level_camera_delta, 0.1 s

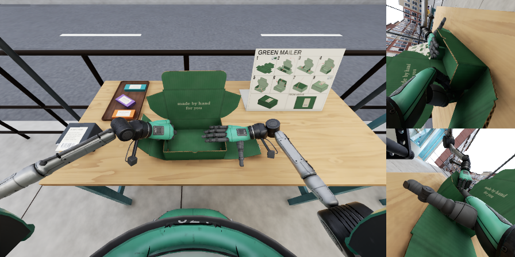R 128 552 318, -49 87 10, -87 -48 -9, 96, tips 123 22 43, 28 149 89, 5 153 102, -17 145 97, -40 125 83. L -111 507 342, -1 84 54, -100 0 -2, 0, tips 15 -39 124, 23 -52 125, 6 -52 125, -10 -43 56, -22 -41 51. Base. Head 0 49. Camera 553, 0 80 60, 100 0 0

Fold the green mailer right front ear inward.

R500509495494500499500t500500501i498494508m500500500r500501499l499501497 L499503501499500500500t504485495i497511495m499505498r500500500l501500500 B500500500
